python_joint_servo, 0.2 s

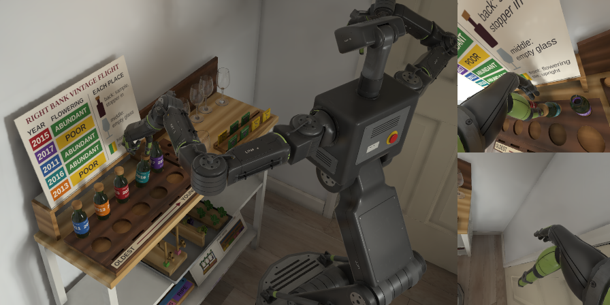R joints 102 78 -61 129 -96 105 -119, 363 -333 331, 0 0 -100, 96 -27 0, 96, tips 15 -12 123, 21 106 124, 4 106 125, -13 107 122, -28 104 102. L joints 98 91 -95 106 57 -75 65, 427 546 175, 2 2 -100, -69 -72 -3, 27, tips 15 -22 127, 24 -65 127, 7 -63 127, -10 -40 66, -22 -39 59. Torso joints 431. Base. Camera -748 1101 1256, 60 -47 -65, -59 -81 4
right.servo_j([1.782, 1.365, -1.058, 2.257, -1.679, 1.827, -2.072])
right.gripper.move(0.096)
right.move_thumb(0.015, -0.012, 0.123)
right.move_index(0.021, 0.106, 0.124)
right.move_middle(0.004, 0.106, 0.125)
right.move_ring(-0.013, 0.107, 0.122)
right.move_little(-0.028, 0.104, 0.102)
left.servo_j([1.715, 1.592, -1.658, 1.853, 0.988, -1.310, 1.136])
left.gripper.move(0.027)
left.move_thumb(0.015, -0.022, 0.127)
left.move_index(0.024, -0.065, 0.127)
left.move_middle(0.007, -0.063, 0.127)
left.move_ring(-0.010, -0.040, 0.066)
left.move_little(-0.022, -0.039, 0.059)
torso.move(0.431)
base.move(0.000, 0.000, 0.000)

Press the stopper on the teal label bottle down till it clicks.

right.servo_j([1.783, 1.366, -1.057, 2.256, -1.678, 1.827, -2.073])
left.servo_j([1.715, 1.591, -1.650, 1.855, 0.988, -1.327, 1.129])
left.gripper.move(0.031)
left.move_thumb(0.014, -0.016, 0.127)
left.move_index(0.024, -0.061, 0.126)
left.move_middle(0.007, -0.061, 0.125)
left.move_ring(-0.010, -0.040, 0.065)
left.move_little(-0.021, -0.039, 0.059)
base.move(0.000, 0.000, 0.001)
